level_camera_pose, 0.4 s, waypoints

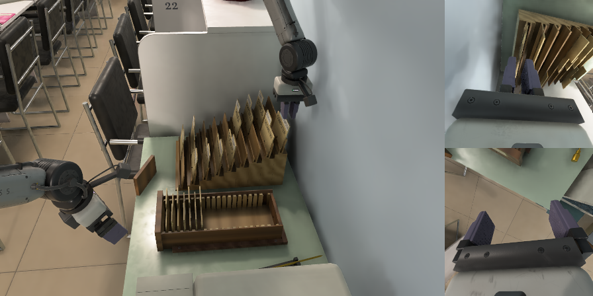R -243 582 496, 29 92 26, 66 0 -75, 94. L 198 526 856, -2 100 0, -100 -2 -10, 14. Base. Camera 780, 1 61 79, 100 -1 0
R439646374529592526566500425094 L550632464498600500400498490014 B500500500

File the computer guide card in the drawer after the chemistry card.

L549639464498600500400498490014
